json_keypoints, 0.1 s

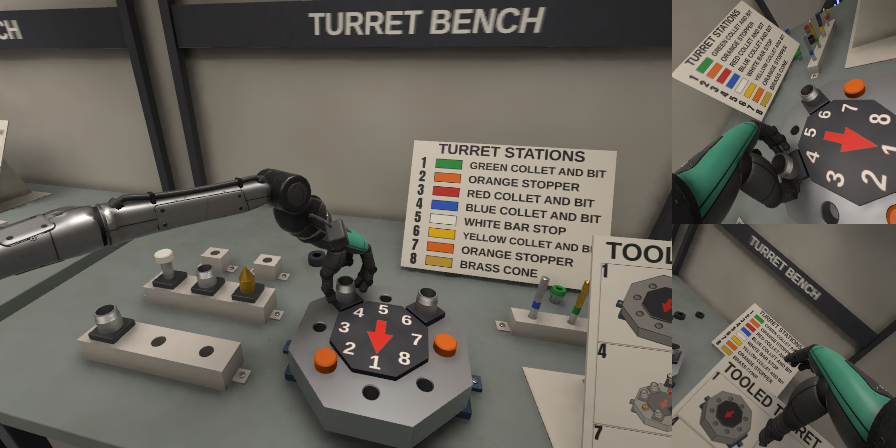R 459 -405 306, 42 0 -91, 91 -1 42, 96, tips 15 -12 123, 21 106 124, 4 106 125, -13 107 122, -28 104 102. L 635 -32 92, -1 2 -100, -56 83 2, 46, tips 15 -16 124, 24 -77 125, 6 -77 125, -10 -40 65, -22 -40 57. Base. Head -1 15. Camera 185 -2 440, 89 -2 -45, -2 -100 0
{"right": {"points": [408.0, -404.4, 414.3, 406.1, -404.3, 281.0, 511.2, -405.1, 330.0], "thumb": [15.0, -12.0, 123.1], "index": [21.1, 105.7, 124.2], "middle": [4.0, 106.3, 125.3], "ring": [-12.5, 106.7, 121.6], "little": [-28.1, 104.4, 102.2]}, "left": {"points": [635.9, -34.5, 211.8, 616.6, -4.9, 92.4, 653.7, -59.8, 91.2], "thumb": [14.5, -15.9, 124.2], "index": [23.8, -77.0, 125.0], "middle": [5.9, -77.2, 125.1], "ring": [-9.9, -40.1, 64.9], "little": [-21.8, -39.6, 56.9]}, "base": [0.0, 0.0, 0.000], "head": [-0.024, 0.262]}

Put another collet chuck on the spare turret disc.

{"right": {"points": [407.7, -404.4, 414.4, 405.9, -404.3, 281.1, 511.0, -405.1, 330.2]}, "left": {"points": [636.2, -33.1, 231.8, 617.0, -3.6, 112.4, 654.0, -58.3, 111.2], "thumb": [14.7, -16.0, 124.2], "index": [23.8, -76.7, 125.0], "middle": [5.8, -77.3, 125.1], "ring": [-10.0, -40.2, 65.7], "little": [-21.6, -39.9, 57.8]}}
